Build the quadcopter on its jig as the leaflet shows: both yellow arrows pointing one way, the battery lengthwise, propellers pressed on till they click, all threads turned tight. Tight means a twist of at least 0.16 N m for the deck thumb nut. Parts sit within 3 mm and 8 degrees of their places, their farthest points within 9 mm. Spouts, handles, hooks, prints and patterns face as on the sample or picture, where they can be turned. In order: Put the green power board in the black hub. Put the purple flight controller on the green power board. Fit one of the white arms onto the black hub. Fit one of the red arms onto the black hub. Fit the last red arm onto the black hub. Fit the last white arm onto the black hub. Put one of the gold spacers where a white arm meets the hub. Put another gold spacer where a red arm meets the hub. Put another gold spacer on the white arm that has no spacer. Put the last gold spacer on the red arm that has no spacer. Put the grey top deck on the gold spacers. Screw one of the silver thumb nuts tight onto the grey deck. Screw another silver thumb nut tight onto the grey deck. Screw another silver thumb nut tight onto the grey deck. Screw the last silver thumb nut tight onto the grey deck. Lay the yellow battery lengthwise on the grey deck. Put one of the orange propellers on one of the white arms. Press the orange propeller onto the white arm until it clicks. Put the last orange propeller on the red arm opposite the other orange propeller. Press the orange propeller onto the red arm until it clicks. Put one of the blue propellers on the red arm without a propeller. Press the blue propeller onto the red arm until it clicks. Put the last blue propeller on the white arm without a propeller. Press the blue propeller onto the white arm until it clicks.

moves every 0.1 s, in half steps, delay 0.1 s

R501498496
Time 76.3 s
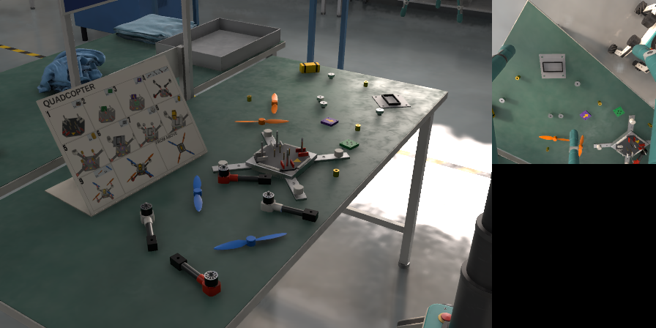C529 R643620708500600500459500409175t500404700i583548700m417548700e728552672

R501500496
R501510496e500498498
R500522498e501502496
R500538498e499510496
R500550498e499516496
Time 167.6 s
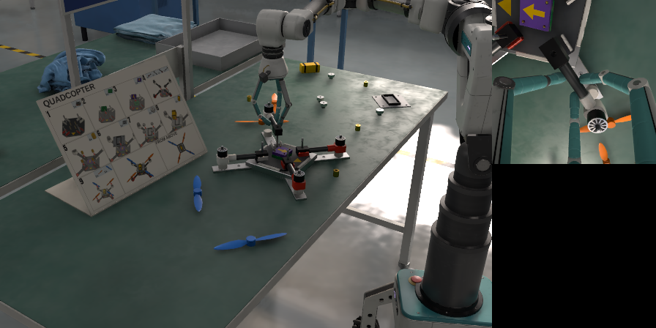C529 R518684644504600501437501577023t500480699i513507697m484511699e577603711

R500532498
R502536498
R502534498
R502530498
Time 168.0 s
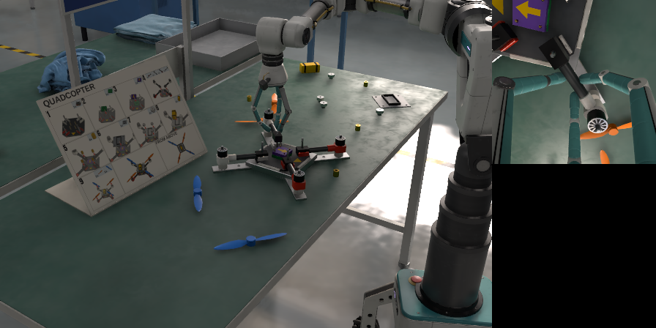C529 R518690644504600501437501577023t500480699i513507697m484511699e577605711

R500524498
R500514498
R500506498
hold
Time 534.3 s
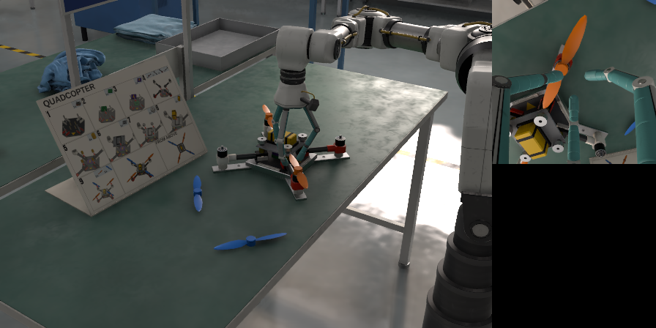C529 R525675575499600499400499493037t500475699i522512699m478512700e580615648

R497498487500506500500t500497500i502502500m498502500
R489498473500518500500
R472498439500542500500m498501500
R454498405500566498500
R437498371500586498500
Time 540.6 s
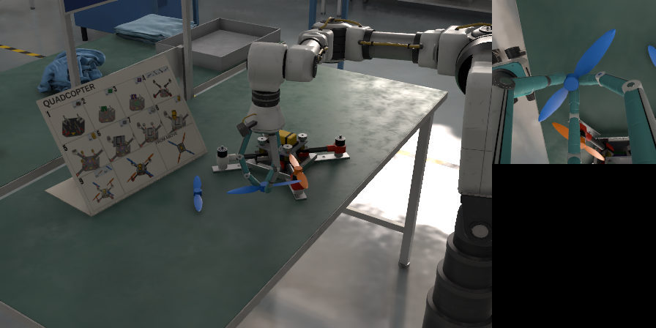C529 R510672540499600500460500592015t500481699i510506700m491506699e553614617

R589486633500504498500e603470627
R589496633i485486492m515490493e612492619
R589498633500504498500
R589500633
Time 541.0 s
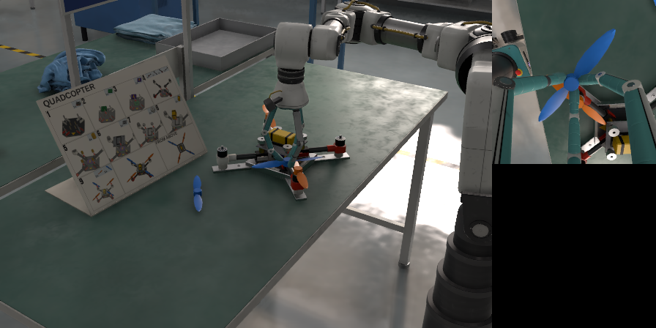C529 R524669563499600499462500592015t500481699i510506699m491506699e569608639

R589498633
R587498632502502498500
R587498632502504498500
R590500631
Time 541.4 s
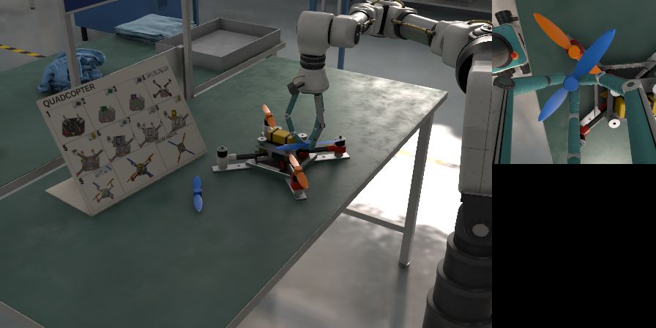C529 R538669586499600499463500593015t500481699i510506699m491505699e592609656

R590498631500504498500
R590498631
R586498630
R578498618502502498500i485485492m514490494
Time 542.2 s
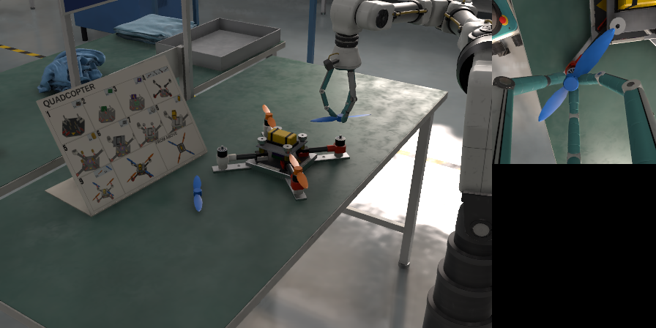C529 R564669625500600499466500594015t500480699i510505699m491505699e643608667

R503498505
hold
hold
hold
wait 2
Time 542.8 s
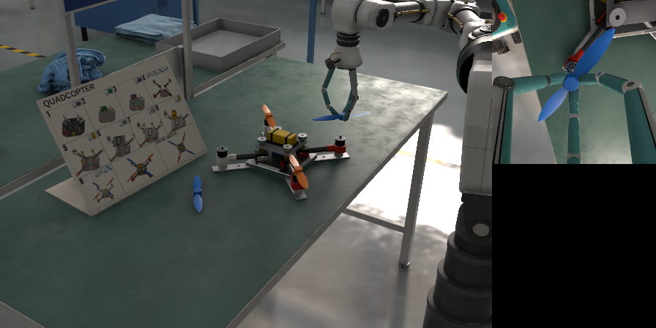C529 R564670626500600500467500594015t500480699i510505699m491505699e645608667

R501496496
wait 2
R500502498500504500500
R500510500500506500500
R500526500i485485492m513491494
R500540500
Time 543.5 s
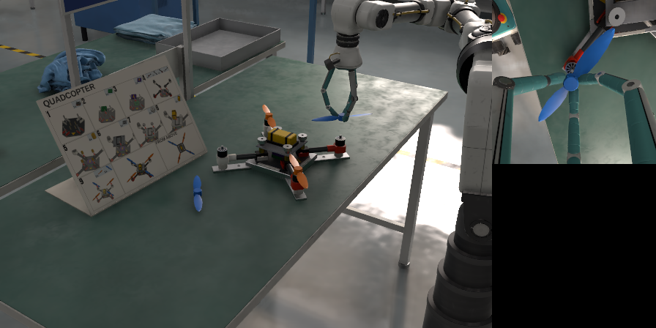C529 R564671626500600500468500595015t500480699i510505699m491505699e645608667

R500550498
R501554496
R501548496e514506501
R501538496
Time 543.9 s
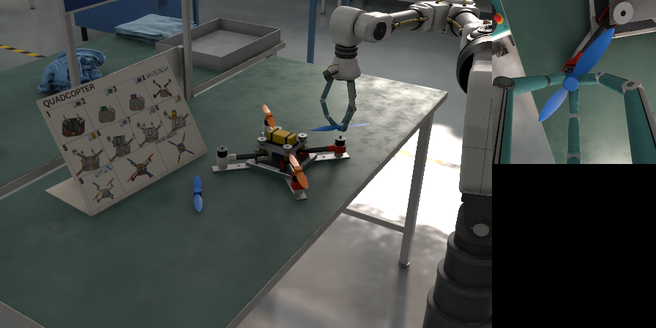C529 R564679626500600500469500595015t500480699i511505699m491505699e646611667

R500522498
R500512498
hold
Rm512491495
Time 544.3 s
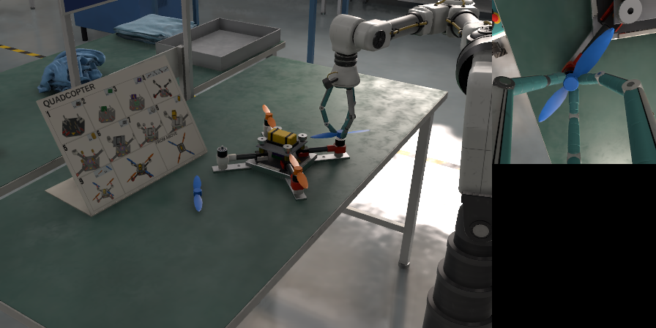C529 R564683626500600500469500595015t500480699i511505699m491505699e646611667

hold
hold
R501500496
R500502498500502502500
R500504498
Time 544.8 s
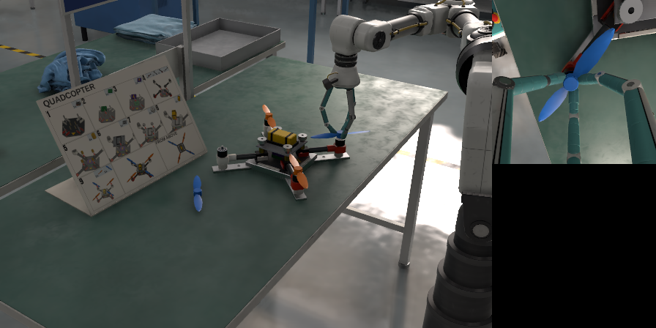C529 R564684626500600500469500595015t500480699i510505699m491505699e646611667

hold
R501502496
hold
hold
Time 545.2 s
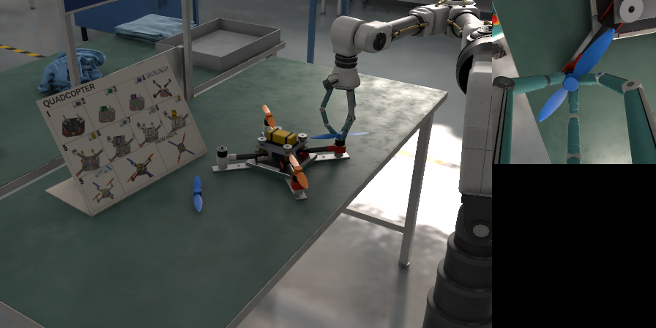C529 R564684627499600500470500595015t500480699i510505699m491505699e647611667

hold
Rt500508498i493492497m506495498
Rt500499500i500500501m500500501
Ri501500500m499500500
Rt500499500i502500500m499501500
Rt500498500i502500499m499501499
Rt500497500i503501500m498501500
Rt500494500i511506500m491505500
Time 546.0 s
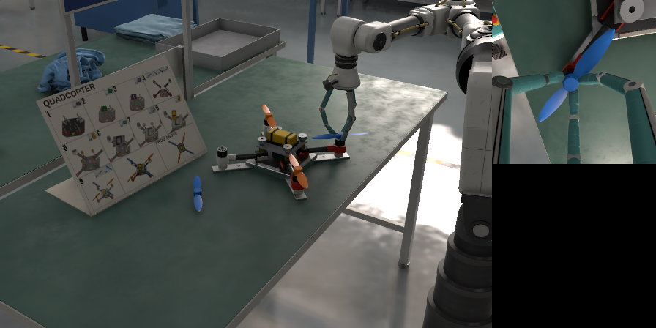C529 R564685626499600499470500595020t500477699i512507699m488507699e647611667

Rt500496500m491505500
R500496498t500499500i506504500
Rt500502500i501501500
Rt500503500m499501500
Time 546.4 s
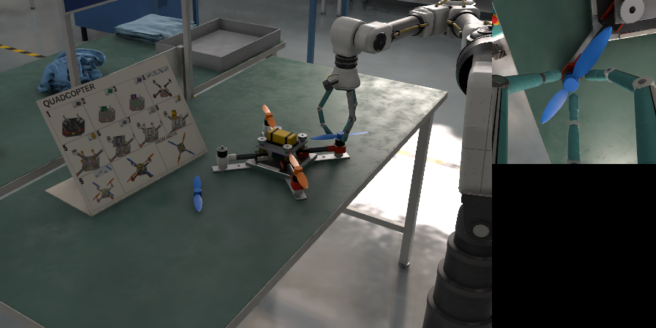C529 R564685626499600499470500595037t500474699i522513699m479512699e647612667

hold
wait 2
R500488498
R500478498
R500468500
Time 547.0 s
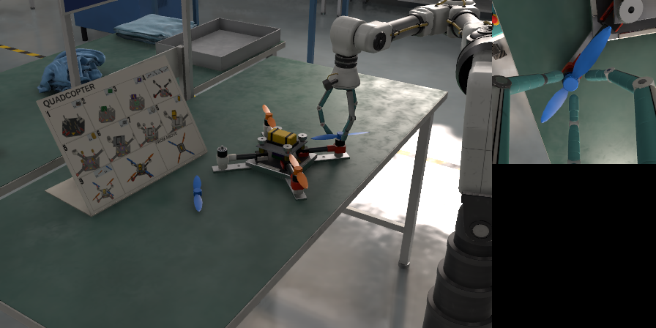C529 R564684626499600499470500595036t500476699i522513699m479512699e647611667

R500466502
R498474510
R494484517
R494494519
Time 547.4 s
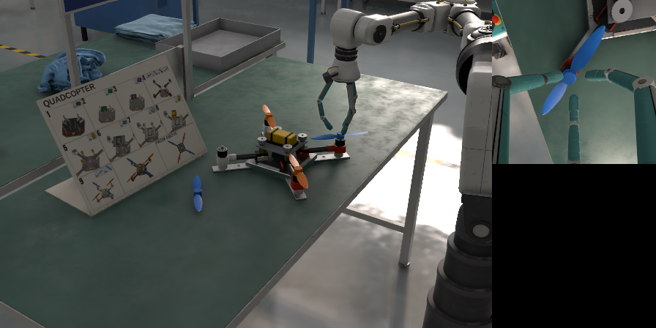C529 R564679628499600500470500595036t500476699i522513699m479512699e647610667

R492500517
R496508511
R499514504
R500516500
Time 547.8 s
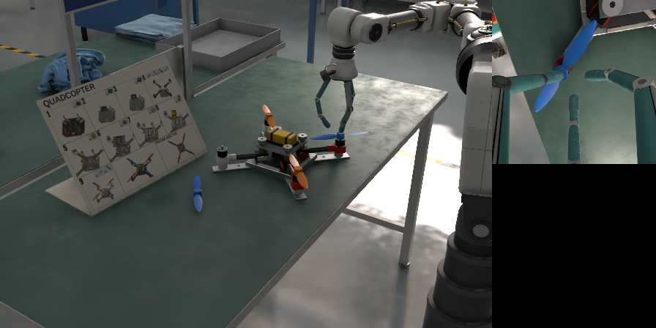C529 R562680631499600499470500595036t500476699i522513699m479512699e647610667

R500516498
R500520498502500498500
R500526498t500499501
R500528500t500498502
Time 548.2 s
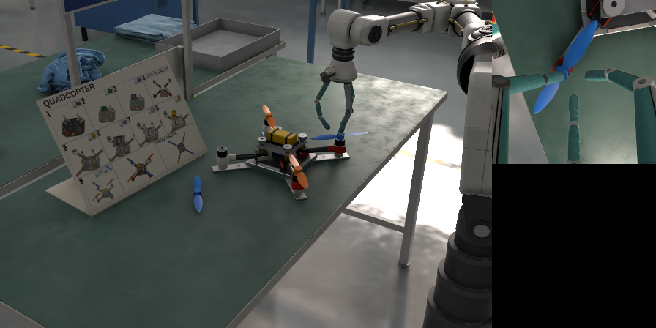C529 R563681630499600499470501595035t500477698i522513699m479512699e647611667

R500526500t500497503
R500526502
Rt500495504
hold
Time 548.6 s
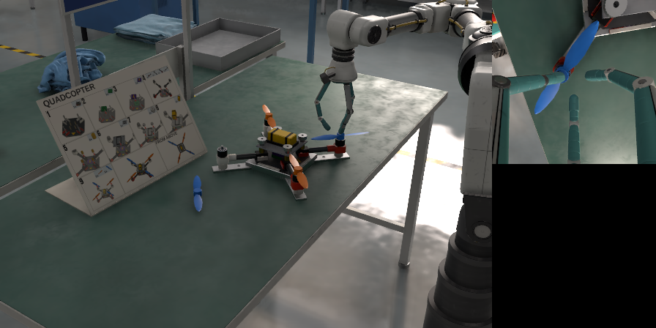C529 R563681630500600499469501595035t500478697i522513699m479512699e647611667

Rt500494504
Rt500494504
R500528500t500493505
R500524500t500493505
R500518500
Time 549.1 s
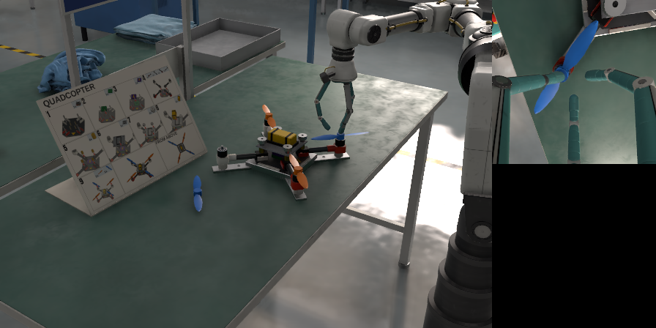C529 R563681630500600498469502595035t500478699i522513699m479512699e647611667

R500510500
R500500500t500492503
R500490498
R503476496
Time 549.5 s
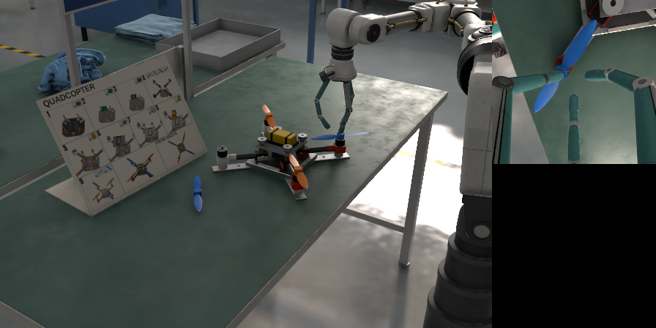C529 R562681631500600499470501595037t500475701i522513699m479512699e647611667

R503468495
R503466495t500502498
R501474494t500505497
hold
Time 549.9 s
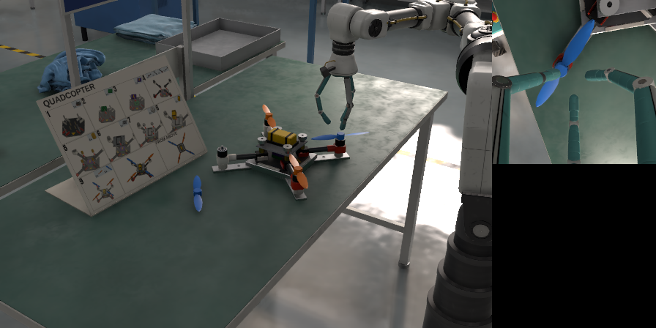C529 R563676631500600500470500595039t500472701i521513699m479512699e647610667

Rt500502499
hold
R502498498
hold
Rt500497500i503501500m497502500
R500496498
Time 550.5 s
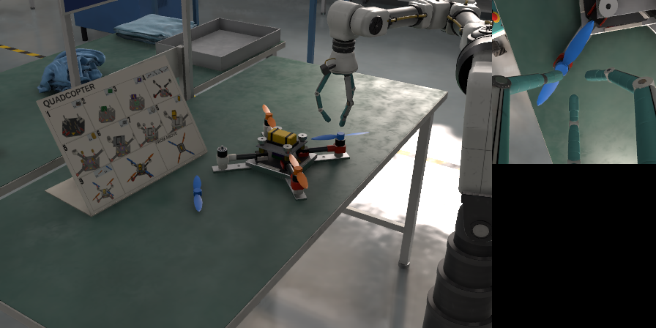C529 R563675631500600500470500595037t500475699i522513699m478512699e646610667

R495496495500498500500i502501500m498501500
R478494485500490500500
R455496470500480500500
R420498451500466500500e407504504
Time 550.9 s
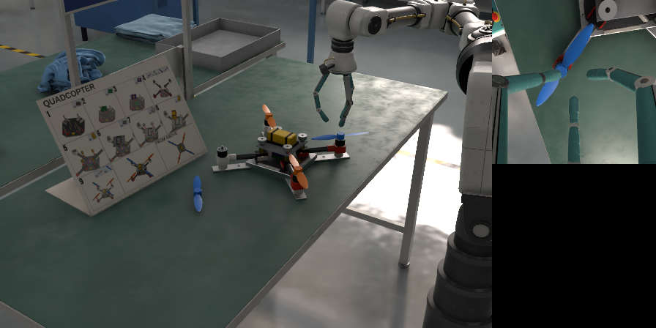C529 R561675630500600500467500594043t500472699i524514699m476514700e645610667

R391498435500454500500
R369498424500446500500
R360498416500440500500
R358498416500440502500
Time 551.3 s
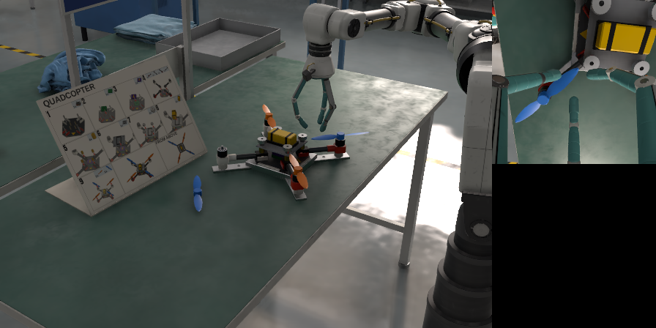C529 R543675620500600500444500583043t500472699i524514699m476514700e625611666

R358498414500438502500
R360496416502440502500e355504442
R358496416502438502500e359498432
R358496416502440502500
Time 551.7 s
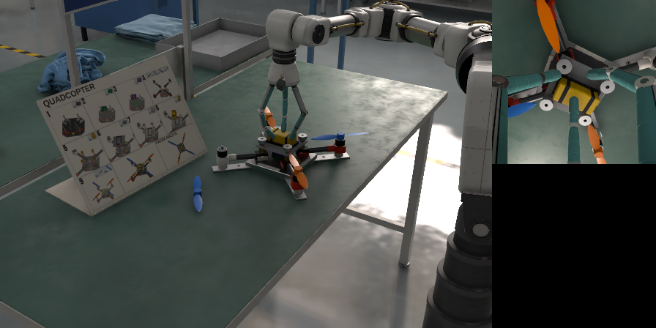C529 R519675606501600500419501558043t500472699i524514699m476514700e597613659

R358498416500438502500
R358498416500438502500
R358498416500438502500
R358506416500440502500
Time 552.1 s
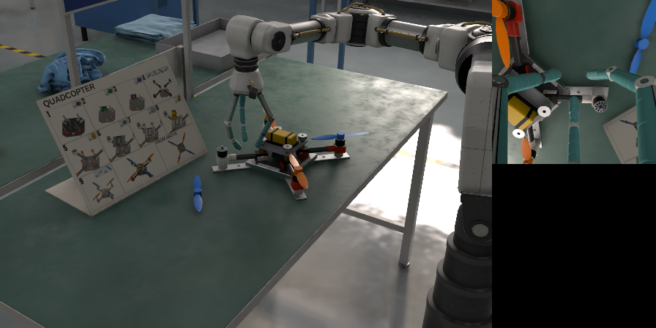C529 R495675593501600500404501527043t500472699i524514699m476514700e574612644

R362520417502440502500e397498375
R372542425501444504500e408510373
R389556434501452504500e426516381
R424554454499466504500
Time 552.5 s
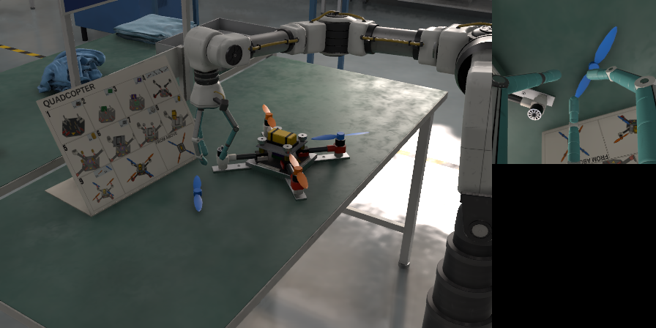C529 R473679579501600500400501493043t500472699i524514699m476514700e556612623

R455538472502480502500
R482520490502490502500
hold
hold
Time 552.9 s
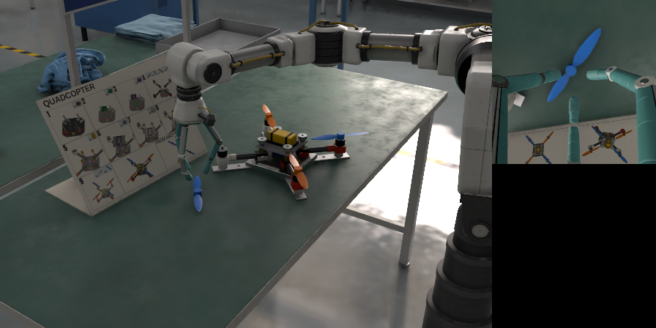C529 R465685575500600500402500481043t500472699i524514699m476514700e550614611

hold
R501498496
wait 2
R502504498
R502512498
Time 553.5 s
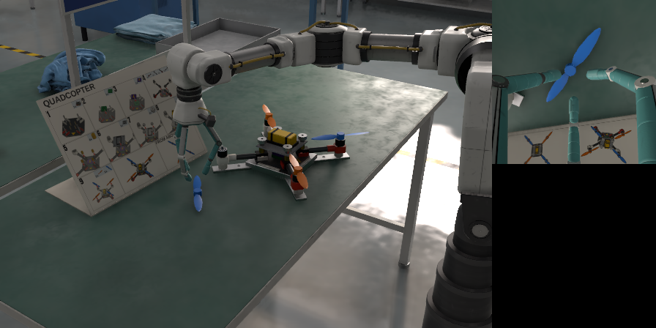C529 R464686575500600500402500481043t500472699i524514699m476514700e550614611

R502530498
R502546498
R502558498
R501558496
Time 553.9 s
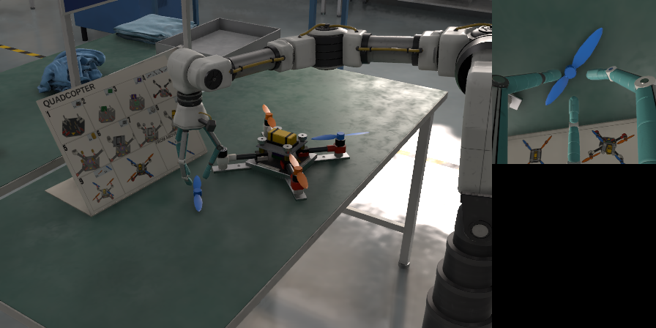C529 R464690575500600500402500481043t500472699i524514699m476514700e550617611

R501550496
R500536498
R502524498
hold
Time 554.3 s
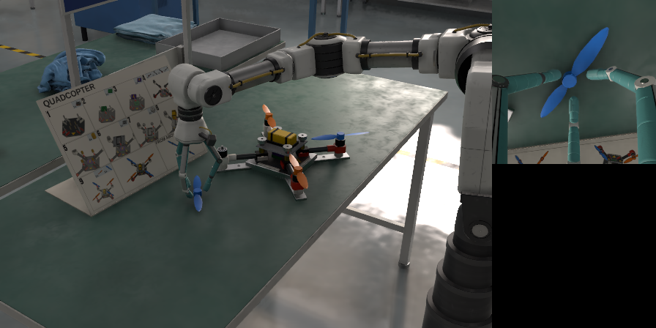C529 R464699575500600500402500481043t500472699i524514699m476514700e550622610

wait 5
R502498498
hold
hold
Rt500505500i496498500m504498500
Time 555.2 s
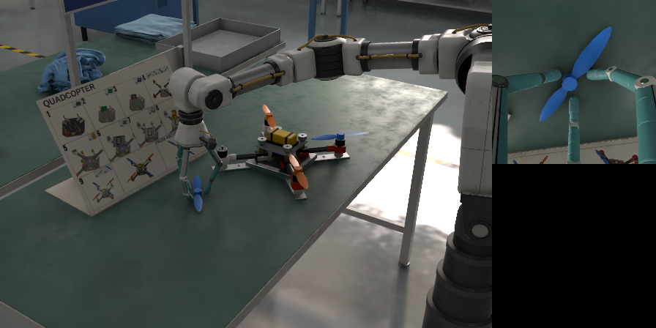C529 R465701575500600500402500481043t500472699i524514699m476514700e550623610

hold
Rt500505500i496498500m504498500
Rt500505500i496498500m504497500
Rt500505500i496498500m504497500
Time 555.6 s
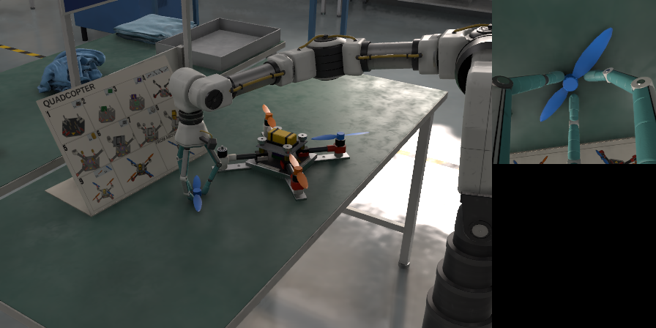C529 R465701575500600500402500481032t500478699i520511699m480511699e550623610

Rt500505500i496498500m504498500
Rt500501500i496497500m505498500
Rt500499500i496497500m505497500
Ri496497500m505497500
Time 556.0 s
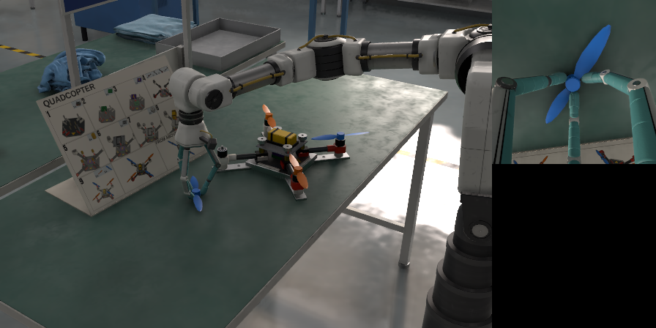C529 R465701575500600500402500481023t500481700i515509700m485509700e550623610

Ri495497500m505497500
Ri495497500m505497500
Rt500502499i499499499m501498499
Rt500507498i493496497m507495497
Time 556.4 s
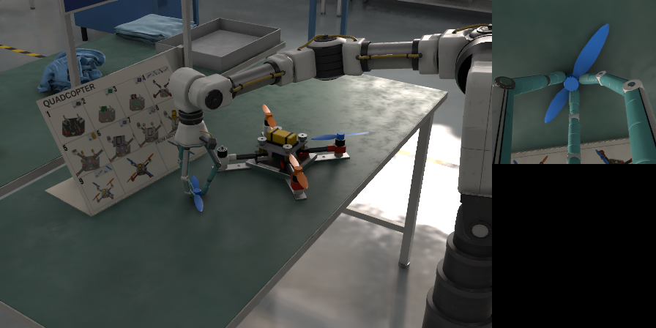C529 R465701575500600500402500481019t500479700i512507700m489507701e550623610

Rt500513496i487492494m514492494
Rt500515495i482489492m518490492
Rt500512497i485490494m515492494
Rt500509497i489491495m511493495
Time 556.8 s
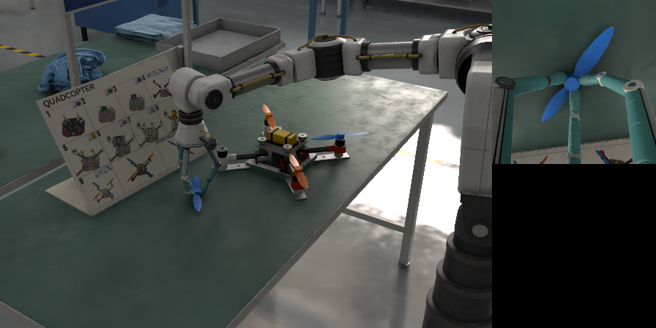C529 R465701575500600500402500481015t500482699i510507699m491507699e550623610

Rt500510497
Rm511492495
hold
Rt500511497i488490495
Rm512492495
Rt500512497m512491495
R502492498m513491495
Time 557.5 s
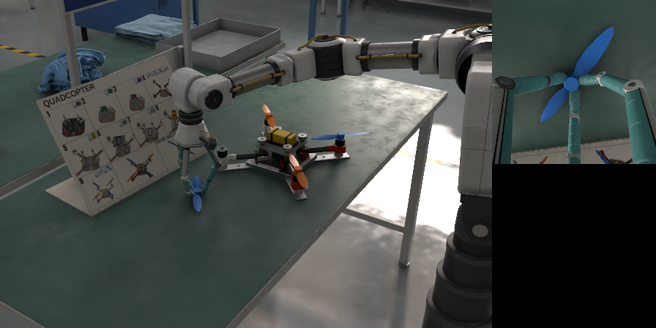C529 R465701575500600500402500481015t500481699i510507699m491506699e550623610

R502480498i487489494m513491494
R502454498t500513496e497474504
R502426498500502500500e497460505
R505400503500510500500t500514496i486489494m513491494e502448513
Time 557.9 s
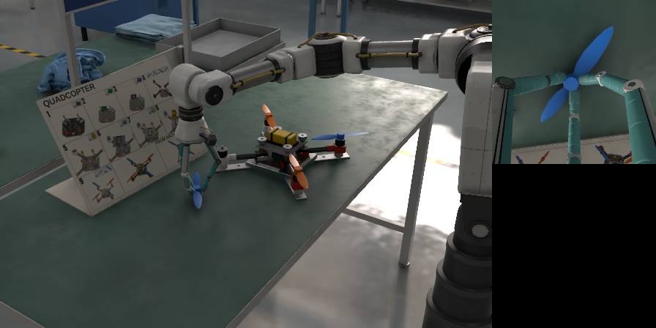C529 R465697575500600500402500481015t500481699i511507699m491506699e550621610

R509384514500520500500i486488494m514490494e505446517
R519380535498544500500e512444533
R528388555498566500500i485488493e523450548
R537414571500588500500e533464560
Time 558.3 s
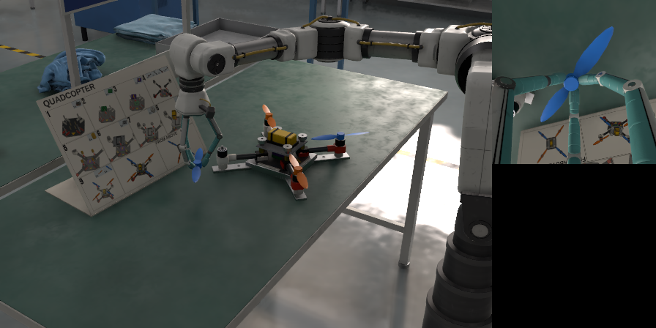C529 R466679579500600500400500496015t500481699i511506699m491506699e551612614

R541440580500598498500e537478561
R542468582500604498500e541492561
R542484584500604498500e543500560
R542494584500606500500e547506561
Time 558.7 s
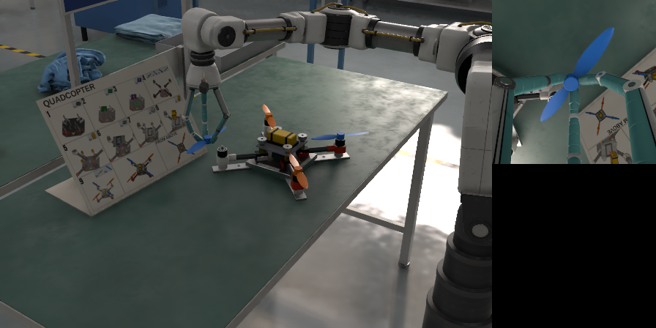C529 R472669592500600500413500549015t500481699i511506699m491506699e557607625

R542498582500604500500e547508559
R540498575500594500500i486487493e541508549
R534498562500580498500e539504541
R524496544500556498500
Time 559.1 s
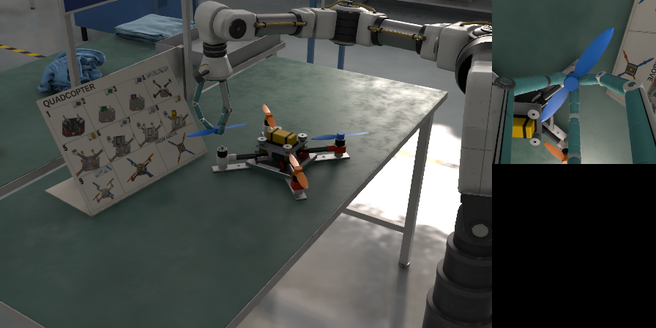C529 R479669606500600500453500588015t500481699i511506699m491506699e565608635

R514496523500534500500
hold
hold
hold
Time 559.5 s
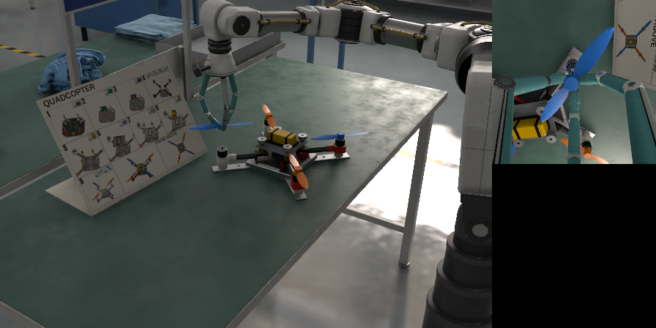C529 R481669610500600500472500596015t500481699i511506699m491506699e569608639

hold
R500504498
R500510498
R500528498500502498500
R501542496t500515495i486487493m514489494
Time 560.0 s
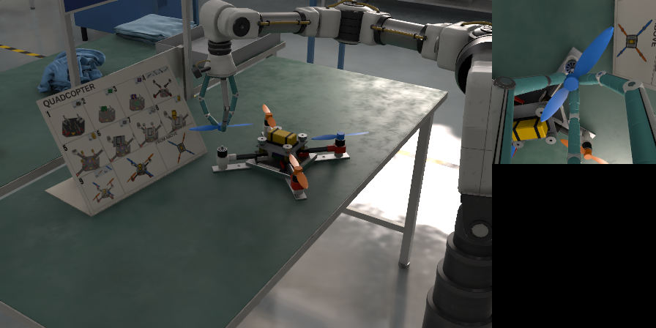C529 R481670611500600500472500596015t500481699i511506699m491506699e569609639

R501552496
R503556496
R502548498502500502500
R502538498
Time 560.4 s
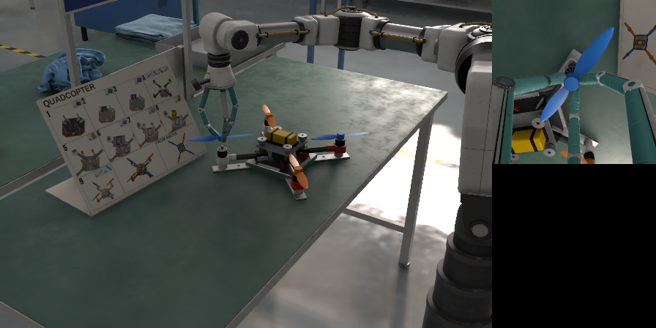C529 R481679610501600500473501596015t500481699i511506699m491506699e568613638

R500524498
R501512496
hold
hold
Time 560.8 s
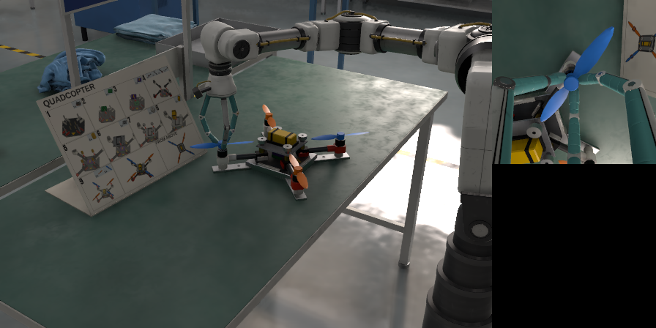C529 R481683610500600500473500596015t500481699i511506699m491506699e569616639

R502498498
R502498498
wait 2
R500500498m513489494
R500502498
R500504498
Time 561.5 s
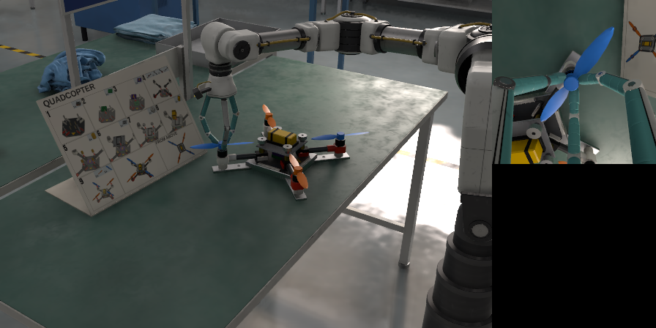C529 R481684611500600500473500596015t500481699i511506699m491505699e569616639

R503504496500498500500
hold
hold
hold
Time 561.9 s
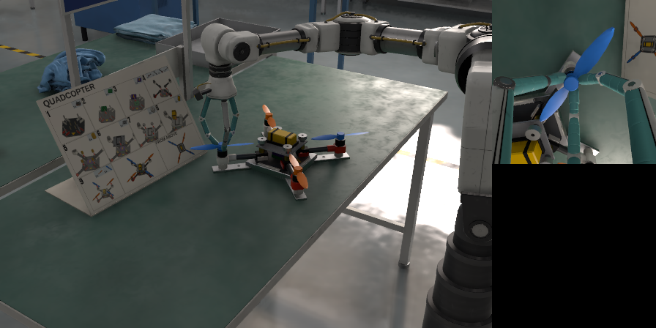C529 R481684611500600500472500596015t500481699i511506699m491505699e569616639

Rt500511497i489490495m510492496
Rt500504499i496497499m503497499
Rt500499500i501500500m499500500
Rt500499500i501500500m499501500
Rt500498500i502500500m499501500
Rt500498500i502501500m498501500
R500498498t500495500i507503500m494503500
Rt500495500i509505500m491505500
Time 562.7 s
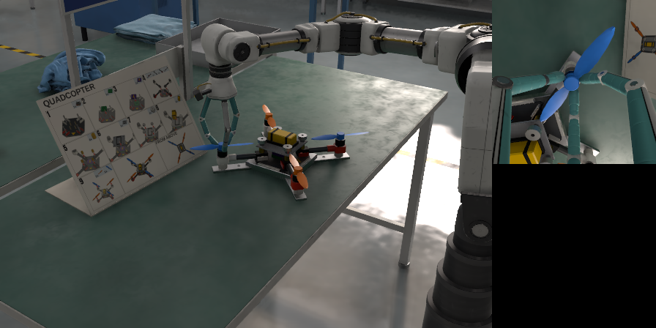C529 R481685610500600500472500596022t500477699i514508699m488507699e569617639

Rt500498500i506504500
Rt500501500
Rt500502500m498501500
hold
hold
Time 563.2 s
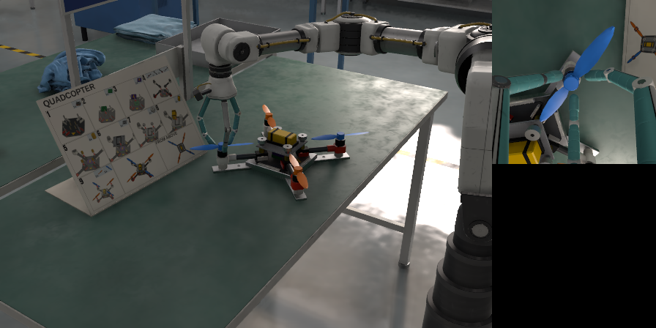C529 R481685611500600500472500596036t500475699i521512700m479512700e569617639

R500488498
R500478498
R500468500
R499466504
R498472512
